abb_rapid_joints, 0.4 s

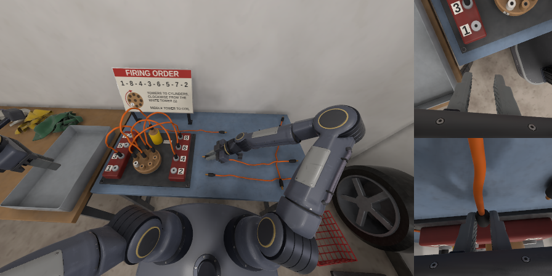R joints 16 52 26 112 19 18 74, 421 13 40, 2 72 -69, -100 3 0, 16. L joints -20 -28 -47 95 -29 88 -57, 218 499 312, 18 -8 -98, -43 -90 0, 28. Torso joints 495. Base. Head 3 53. Camera 46 4 701, 60 3 -80, 5 -100 0
T_ROB_R: MoveAbsJ [15.6,51.5,26.1,112.4,19.3,18.1,73.9], vmax, fine, tool0;
T_ROB_R: g_MoveTo 16.3;
T_ROB_L: MoveAbsJ [-20.1,-28.3,-46.7,94.8,-28.8,87.8,-56.7], vmax, fine, tool0;
T_ROB_L: g_MoveTo 28.1;
Set_torso [495.2];
Set_base [0.0,0.0,0.0];
Set_head [2.8,52.8];

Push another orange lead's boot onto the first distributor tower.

T_ROB_R: MoveAbsJ [-13.3,40.0,4.3,105.4,4.6,38.4,89.9], vmax, fine, tool0;
T_ROB_R: g_MoveTo 0.0;
